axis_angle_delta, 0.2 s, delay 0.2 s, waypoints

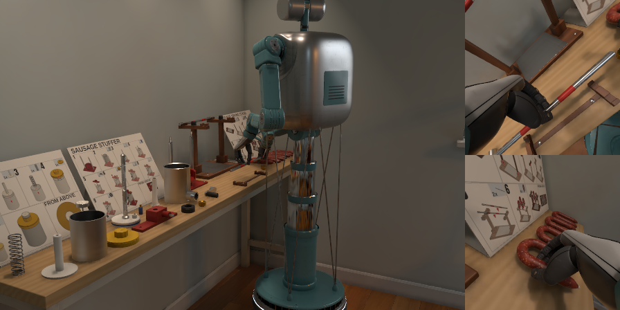R 395 -108 829, 35 14 -93, 37 -93 0, 19, tips 15 30 124, 21 64 125, 4 64 125. L 229 161 882, -21 -9 -97, -92 -32 23, 6, tips 15 -35 124, 20 -56 125, 5 -56 125. Base. Camera -1378 1735 1376, 72 -67 -20, -68 -73 0

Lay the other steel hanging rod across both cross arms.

right position: 0.1 0.0 2.4; rotation: -0.80 -0.50 -0.34 0.1; gripper: 0.4; thumb: 0.1 1.7 -0.5; index: 0.0 -1.2 -0.4; middle: 0.0 -0.7 -0.3
left position: 6.4 1.1 8.2; rotation: -0.27 -0.96 -0.08 6.2; gripper: 0.0; thumb: 0.2 -1.7 -0.6; index: 0.0 1.3 -0.5; middle: 0.0 0.6 -0.3
base: 0.0 0.0 0.0
